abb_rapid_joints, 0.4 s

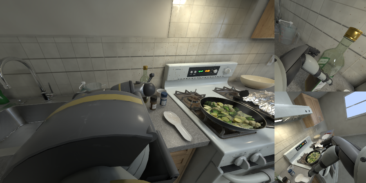R joints 106 34 -19 127 -95 92 -73, 425 -43 498, 1 90 -45, 99 4 10, 81, tips 13 -10 103, 18 89 104, 3 90 105, -11 90 102, -24 88 86. L joints 130 127 -113 127 3 -98 163, 302 685 167, 54 76 -37, 81 -58 0, 81, tips 13 10 103, 18 -89 104, 3 -90 105, -11 -90 102, -24 -88 86. Torso joints 215. Head 80 28. Camera 157 90 431, 15 87 -47, 99 -17 0
T_ROB_R: MoveAbsJ [105.8,33.7,-19.4,126.9,-95.3,91.6,-72.6], vmax, fine, tool0;
T_ROB_R: g_MoveTo 80.6;
T_ROB_R: Set_thumb [12.5,-10.3,103.3];
T_ROB_R: Set_index [17.8,89.0,104.3];
T_ROB_R: Set_middle [3.3,89.6,105.3];
T_ROB_R: Set_ring [-10.6,89.9,102.2];
T_ROB_R: Set_little [-23.7,87.8,85.8];
T_ROB_L: MoveAbsJ [130.3,126.5,-113.4,127.2,3.2,-97.9,162.6], vmax, fine, tool0;
T_ROB_L: g_MoveTo 80.6;
T_ROB_L: Set_thumb [12.6,10.3,103.3];
T_ROB_L: Set_index [17.7,-89.0,104.3];
T_ROB_L: Set_middle [3.4,-89.5,105.3];
T_ROB_L: Set_ring [-10.6,-90.1,102.1];
T_ROB_L: Set_little [-23.6,-87.9,85.7];
Set_torso [214.5];
Set_head [80.2,28.0];

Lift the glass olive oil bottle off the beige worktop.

T_ROB_R: MoveAbsJ [105.5,33.8,-19.4,126.9,-95.4,91.5,-72.7], vmax, fine, tool0;
T_ROB_L: MoveAbsJ [134.1,122.0,-120.0,117.7,1.8,-93.9,165.4], vmax, fine, tool0;
Set_torso [215.4];
